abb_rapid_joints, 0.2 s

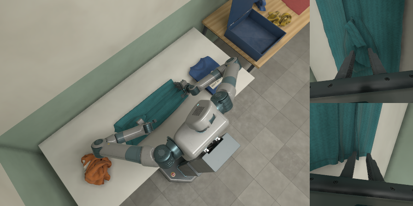R joints 42 64 -96 134 -8 -70 5, 476 -309 844, 70 0 -71, 71 0 70, 29. L joints 67 39 -116 140 23 -89 21, 410 173 852, 41 1 -91, -91 0 -41, 40. Torso joints 804. Base. Camera 36 333 2425, 26 -23 -94, -67 -74 -1
T_ROB_R: MoveAbsJ [42.2,64.2,-95.8,133.5,-8.1,-69.9,5.4], vmax, fine, tool0;
T_ROB_R: g_MoveTo 29.4;
T_ROB_L: MoveAbsJ [66.7,39.5,-116.3,140.2,23.4,-89.1,21.2], vmax, fine, tool0;
T_ROB_L: g_MoveTo 40.1;
Set_torso [804.2];
Set_base [0.0,0.0,0.0];

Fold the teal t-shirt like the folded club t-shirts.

T_ROB_R: MoveAbsJ [42.2,65.3,-95.7,136.1,-8.0,-71.3,5.0], vmax, fine, tool0;
T_ROB_L: MoveAbsJ [67.8,39.5,-115.4,142.3,25.1,-90.8,21.5], vmax, fine, tool0;
T_ROB_L: g_MoveTo 45.2;
